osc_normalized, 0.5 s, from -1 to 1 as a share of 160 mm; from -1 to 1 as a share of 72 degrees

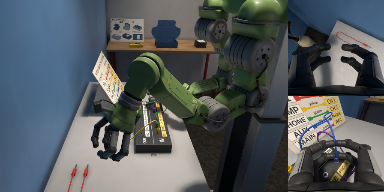R 333 -317 101, 59 -71 -38, -76 -65 1, 0, tips 18 -6 129, 18 5 129, -18 9 130, -18 -8 129. L 526 402 260, 45 20 -87, 41 -91 0, 23, tips 18 20 130, 18 -20 130, -18 -20 131, -18 20 131. Base. Camera 452 921 678, -6 -90 -43, -100 5 3

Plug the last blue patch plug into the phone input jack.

[0.003, -0.007, -0.057, 0.023, 0.021, -0.001, 1.00, 0.000, 0.000, 0.000, 0.000, 0.000, 0.000, 0.000, 0.000, 0.000, 0.000, 0.000, 0.000, 0.000, 0.000, 0.000, 0.000, 0.000, 0.000, 0.63, 0.000, 0.000, 0.000, 0.000, 0.000, 0.000, 0.000, 0.000, 0.000, 0.000, 0.000, 0.000, 0.000, 0.000, 0.000]
